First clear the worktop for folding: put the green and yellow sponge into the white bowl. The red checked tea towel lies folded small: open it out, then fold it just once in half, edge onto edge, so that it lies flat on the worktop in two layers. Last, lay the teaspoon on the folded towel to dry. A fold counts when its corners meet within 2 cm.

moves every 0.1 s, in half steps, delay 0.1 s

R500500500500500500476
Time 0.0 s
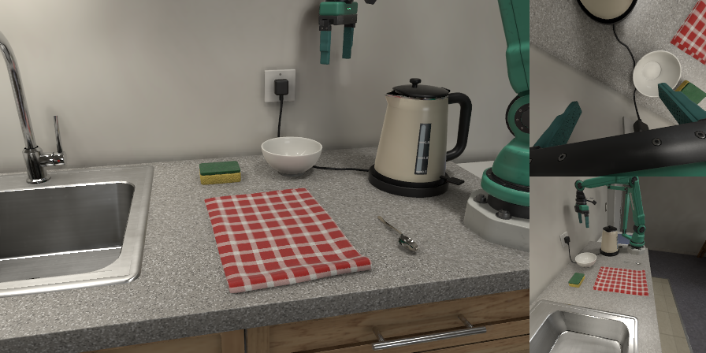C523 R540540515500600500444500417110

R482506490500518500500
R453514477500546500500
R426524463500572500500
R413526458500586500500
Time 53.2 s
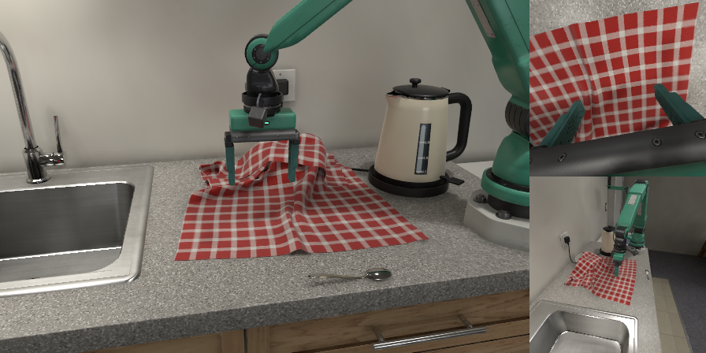C523 R493586427500600500401500485100

R447580401500508500500
R457584423500506500500
R472584447
R486568473
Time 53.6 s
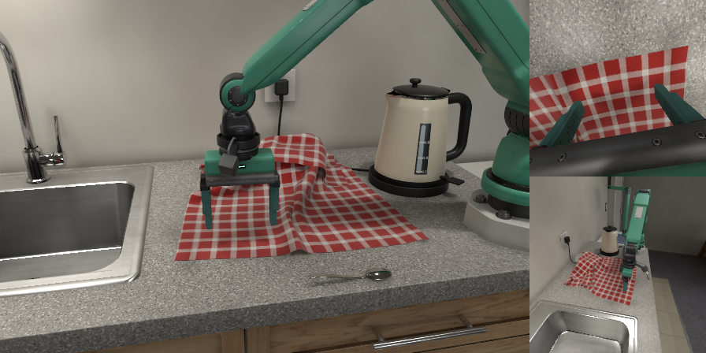C523 R486600413500600500401500488100

R493544490
R499522498
R500508500
hold
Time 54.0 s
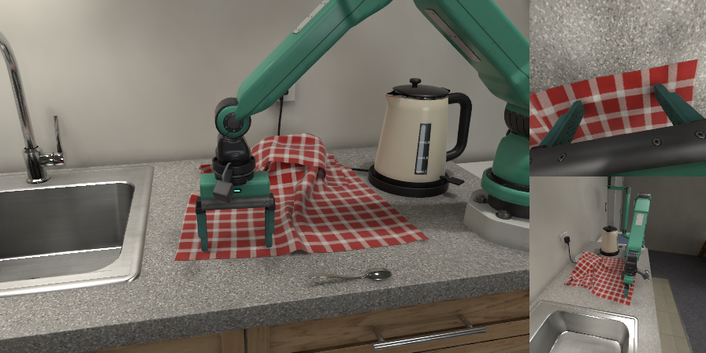C523 R485605411500600500401500488100

hold
R495504485
R488504468500496500500
R483504453
R481504449500494500500
R481504449500494500500
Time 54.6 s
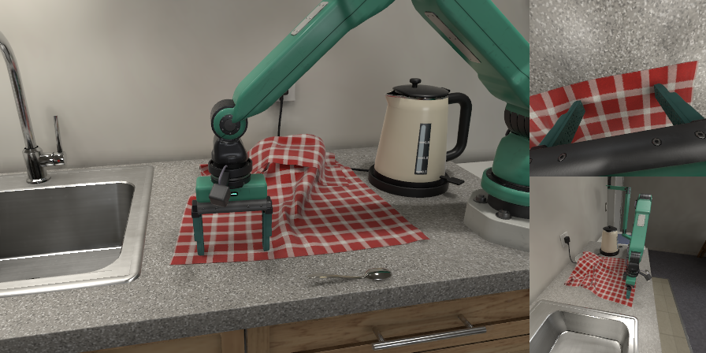C523 R483605406500600500401500487100

R481504449500494500500
R481504449500494500500
R484504450500494500500
R489504466
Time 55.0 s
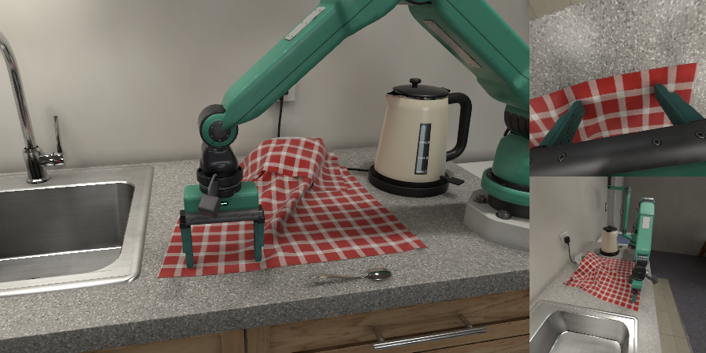C523 R480605397500600500401500484100

hold
hold
hold
hold
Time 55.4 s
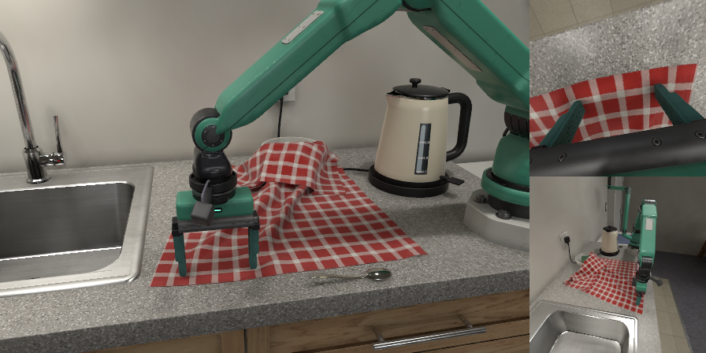C523 R479605394500600500402500482100

hold
R502498499500500500495
R503470501
R508438507500500500490
R526418532500506500460
R549420559500514500460
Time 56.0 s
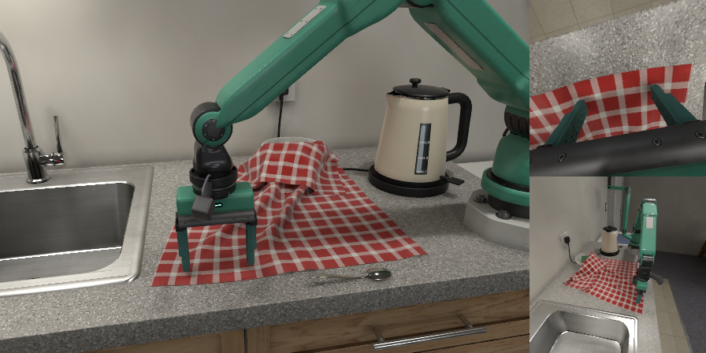C523 R479602394500600500402500482090

R568432583500524500467
R579442594500530500500
R585452600500534500500
R587460601499536498500
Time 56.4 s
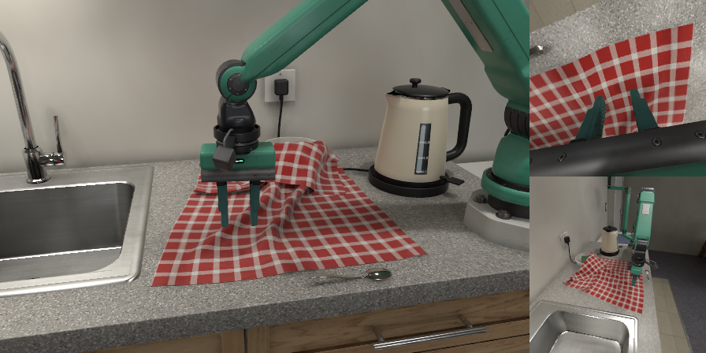C523 R489589406499600500400499493035

R588472603499536498500
R589482605499536498500
R590494607499536498500
R590502607499536498500
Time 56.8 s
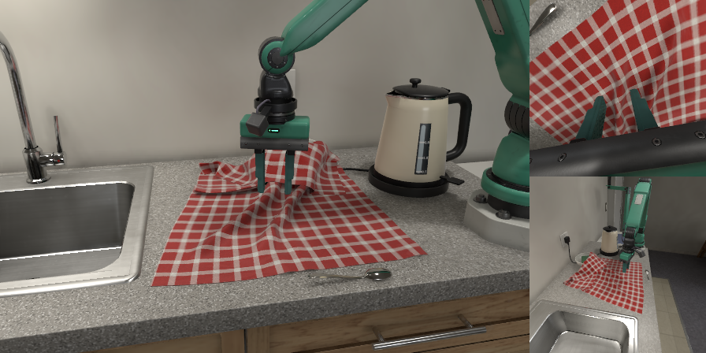C523 R505583426500600500401500517035

R592510606499536498500
R591514604500536500500
R591520604500538500500
R588524603500536500500
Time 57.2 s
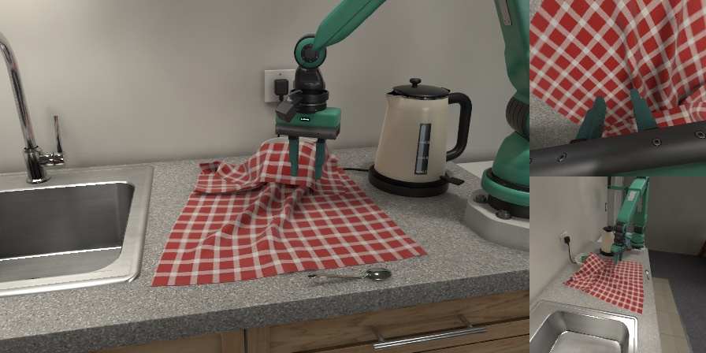C523 R519584442500600500406500535035

R588526603500532500500
R584526598500526500500
R560520570
R532512536
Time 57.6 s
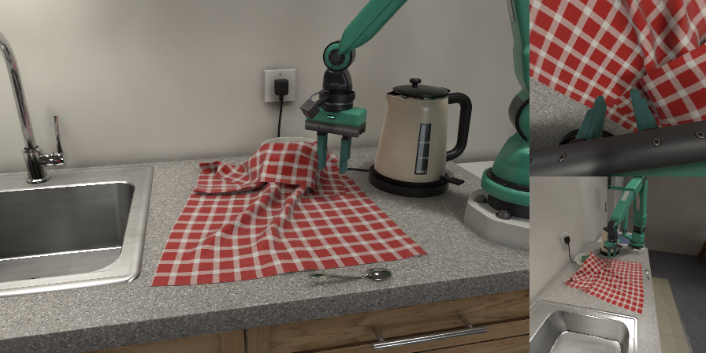C523 R535589461500600500416500554035

R508504512500502500500
hold
hold
hold
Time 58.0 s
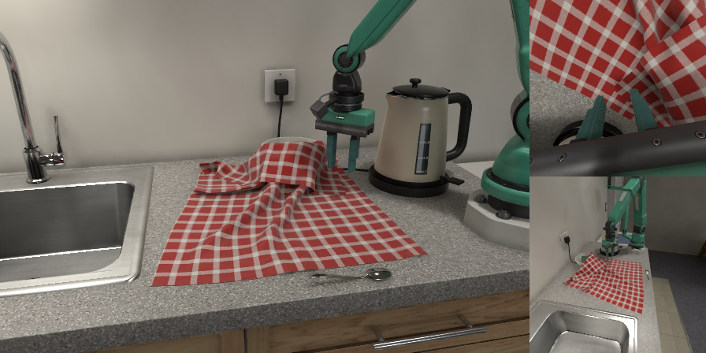C523 R538590464500600500417500555035

hold
R502514504500512500500
R506528508500524500500
R508542512500532500500
R508550512500534500500
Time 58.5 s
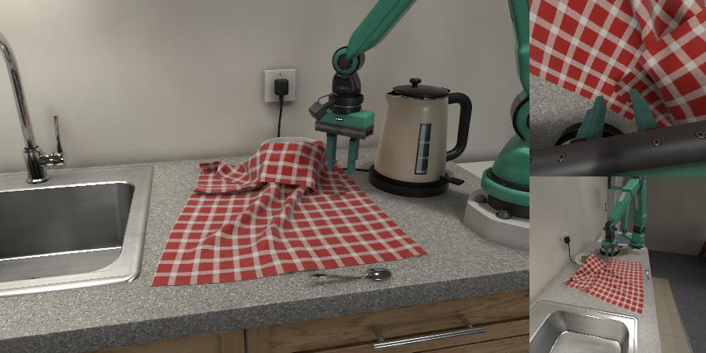C523 R538592464500600500420500560035

R506558508500528500500
R505562506500520500500
R503552503500510500500
R501536502
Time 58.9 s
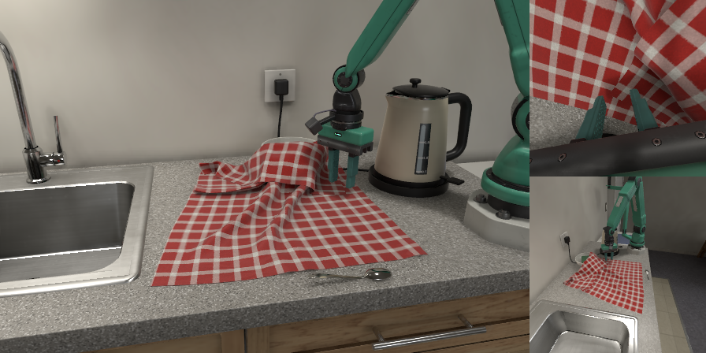C523 R539602466500600500432500573035

R500518500500500500500
R500506500500498500490
R503502497500496500500
R507502492500494500479
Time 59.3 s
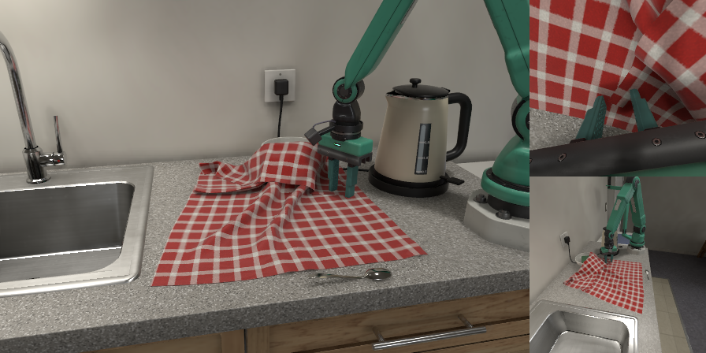C523 R539605466500600500432500574027

R510502489500494500500
R514502487499492498493
R513502485499492498493
R515502484499490498495
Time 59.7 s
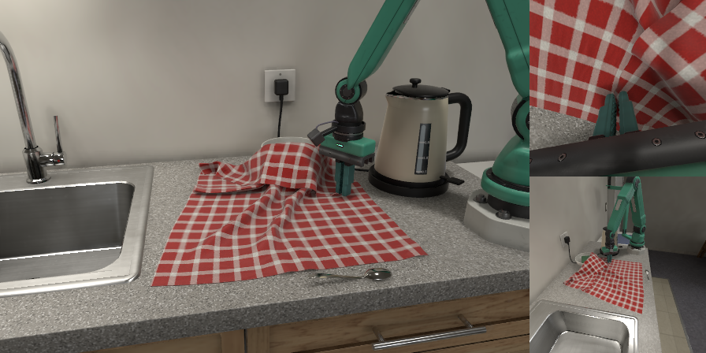C523 R540605465500600500430500571005

R512502488500490500500
R507502492500490500500
hold
hold
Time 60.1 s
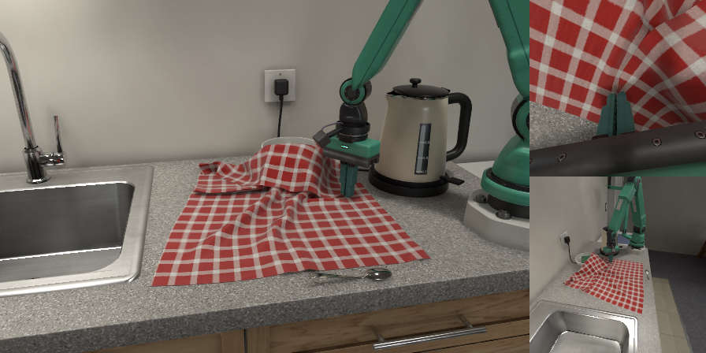C523 R542605463499600500426499567001

R502502499
hold
hold
R502486499
R502468499
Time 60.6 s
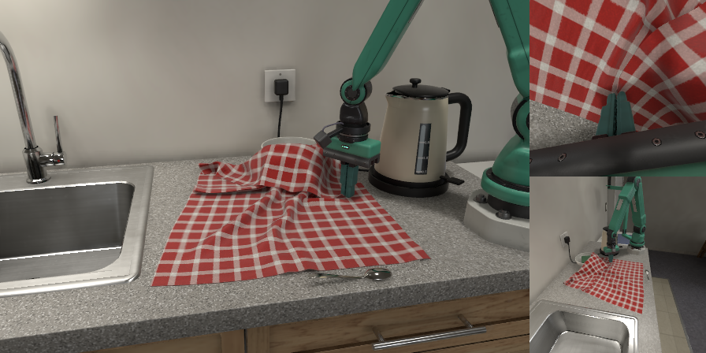C523 R542605463500600500426500567001

R500454500
R500450500
R500464500
hold
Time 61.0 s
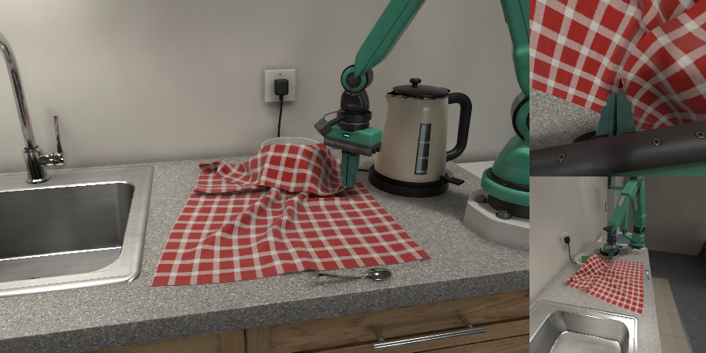C523 R542598463500600500426500567001

hold
hold
hold
R508468470498496496500
R519438439498492495500
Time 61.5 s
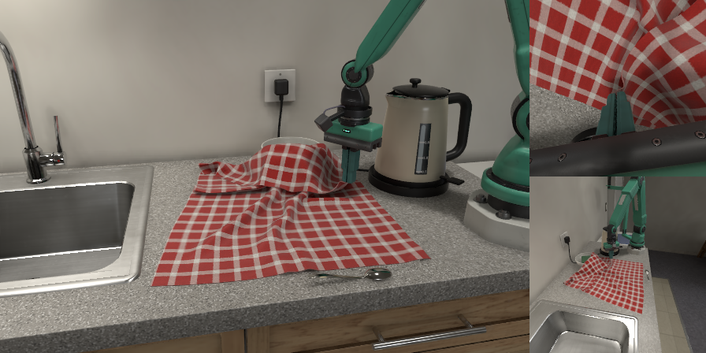C523 R542596462500600500425500567001

R526412412497488493500
R530412405498486490500
R533426397497486488500
R536450390499484487500
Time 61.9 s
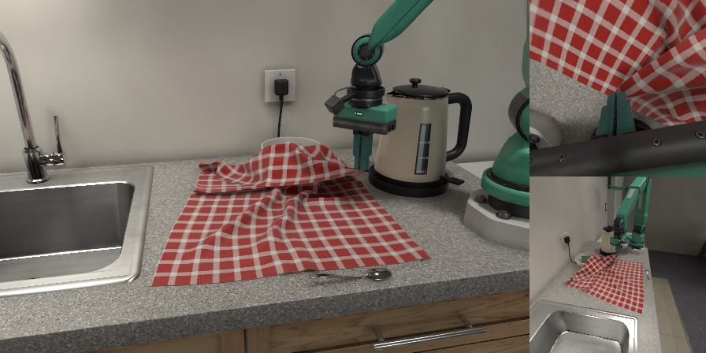C523 R547582447505600499421504561001

R538490384501484488500
R539526386502486490500
R539554392504486489500
R537564398505488491500
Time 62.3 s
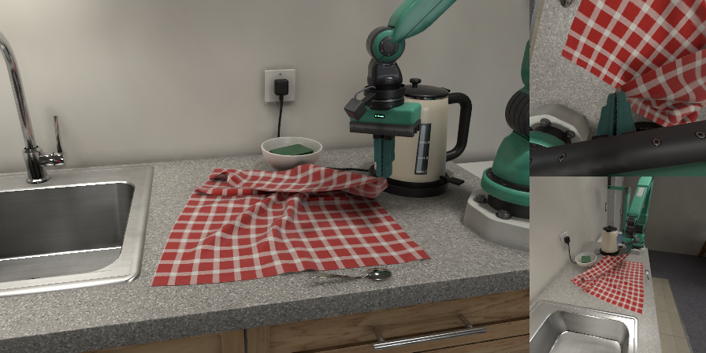C523 R552582429510600500417508555001

R533562413506490493500
R527554429505492496500
R520546443505496496500
R516538453505498496500
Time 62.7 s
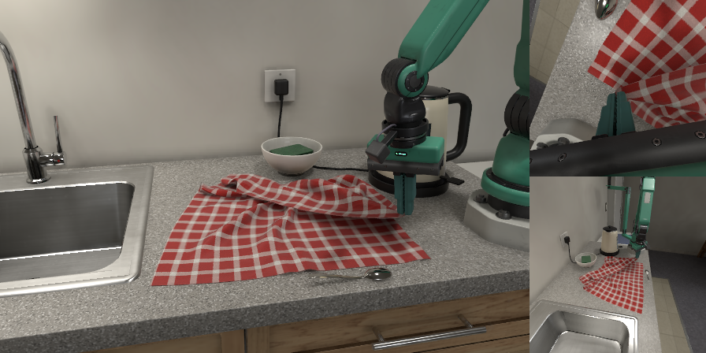C523 R558592412514599504414510550001

R512526468
hold
hold
hold
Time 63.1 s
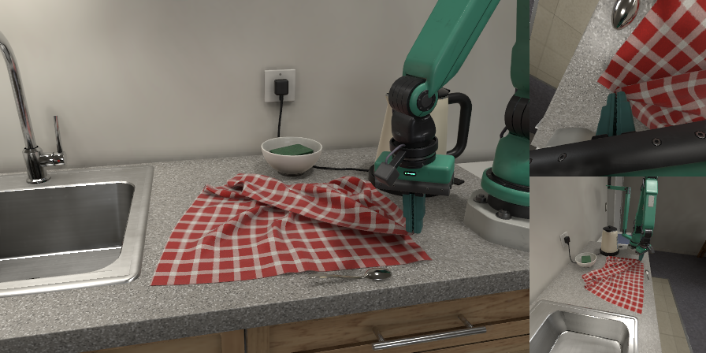C523 R560596408515599506414511550001

hold
hold
R508514490503498497500
R519528478504498494500
R526542471507498492500
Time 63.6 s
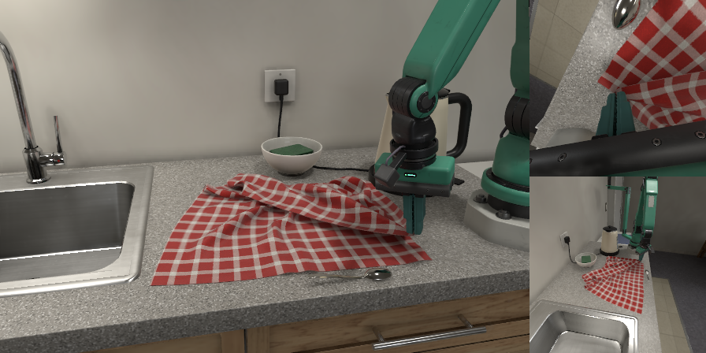C523 R561597407517598507414511550001

R526542471508500494500
R519530483505500496500
R509514491
hold
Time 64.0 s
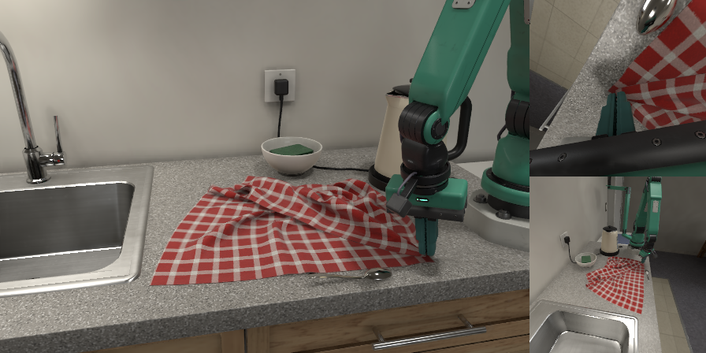C523 R565603403520598510414512550001

hold
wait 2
R498498501500500500529
R498496501
R498494501
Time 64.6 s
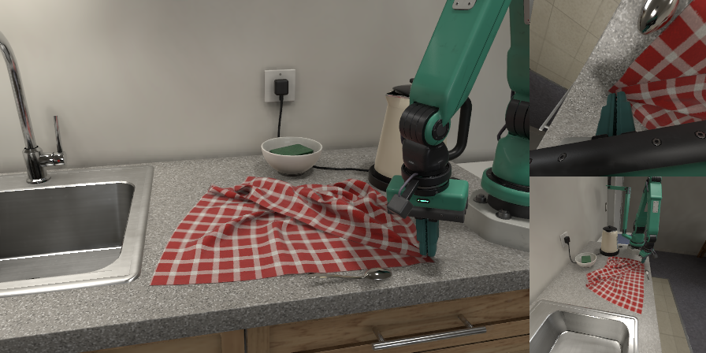C523 R565603403520598510414512550010

R500488500
R500460500
R496430502500498500540
R475414509495486498540
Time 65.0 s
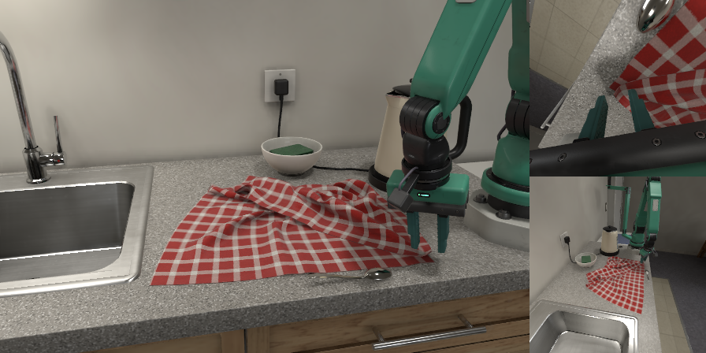C523 R565597403520598510414512550052

R449418519490472498540
R415434531484454498530
R393452540480442500500
R378466546478432501500
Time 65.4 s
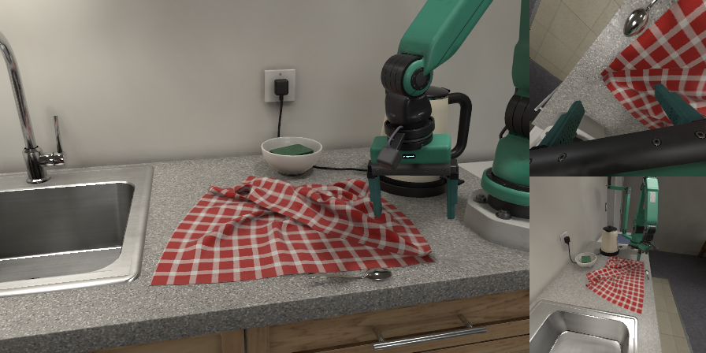C523 R553585407519598506406516529100

R372476547479430503500
R367484547482428504500
R367492545484428507500
R367502545485426507500
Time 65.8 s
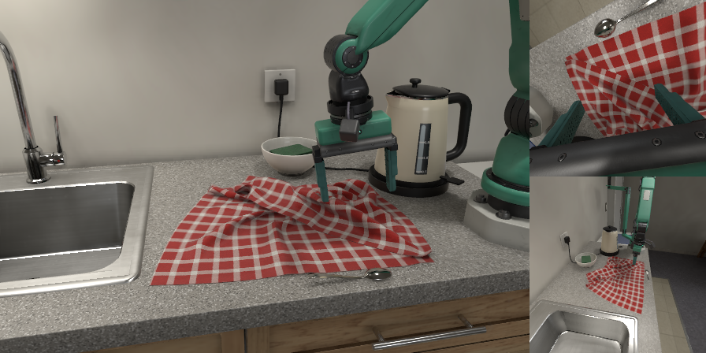C523 R531581416515599502402515486100

R366510543486426508500
R366520543488426508500
R366528543491426509500
R366536543492426510500
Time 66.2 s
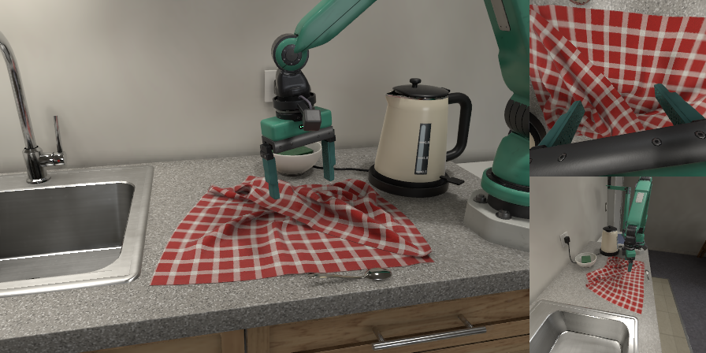C523 R508583424511599500417509445100

R368542542492426510500
R369546541494426511500
R369550541496426511500
R369552541496426511500
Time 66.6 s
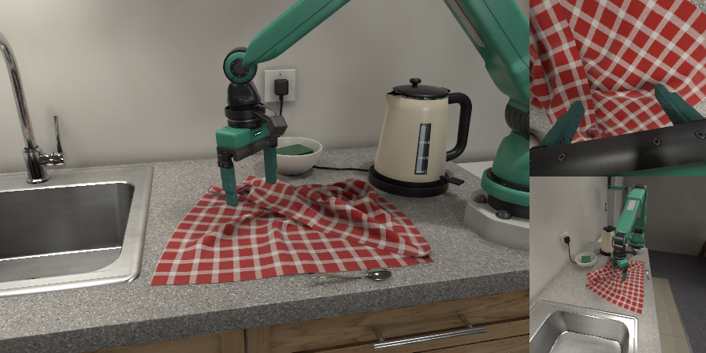C523 R486590431505600500447503415100

R375556539498430510500
R399566530499442507500
R430574520501460506500
R462564508500478504500
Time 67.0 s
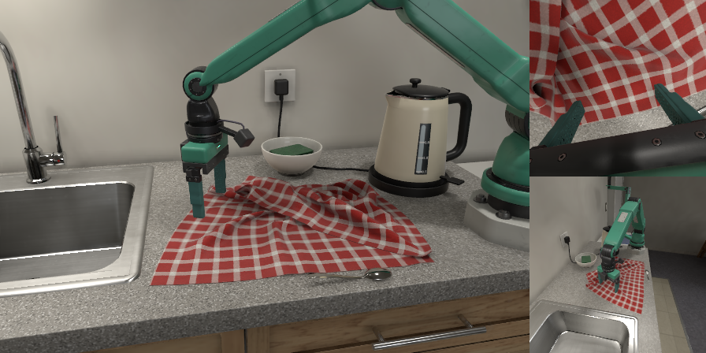C523 R468600437501600500480500402100

R483544501
R493522499
hold
hold
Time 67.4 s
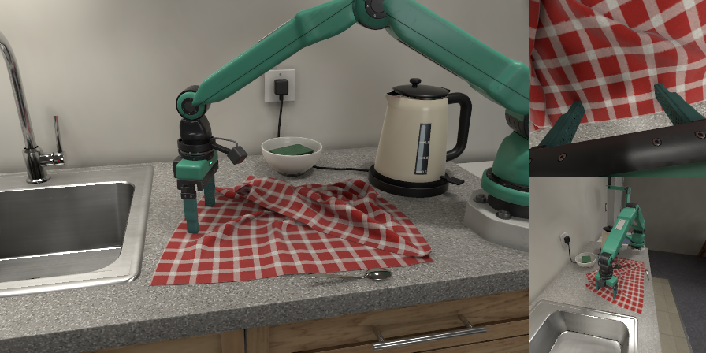C523 R466605437500600500484500401100

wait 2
R481504502500488500500
R463504506500476500500
R449504508500466500500
R444504508500464500500
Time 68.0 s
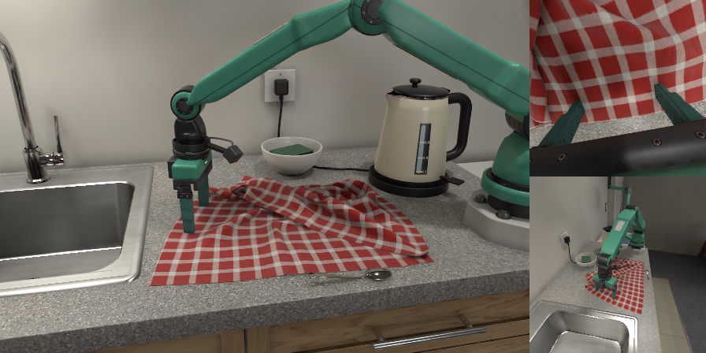C523 R461605438500600500494500400100

R442504507500464500500
R444504508500466500500
R460504505500476500500
R479504503
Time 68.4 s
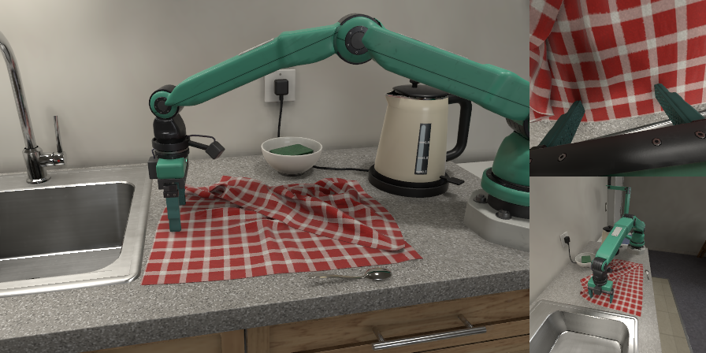C523 R453605439500600500512500401100

hold
R498504501
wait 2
R500476500
R502450504500502500490
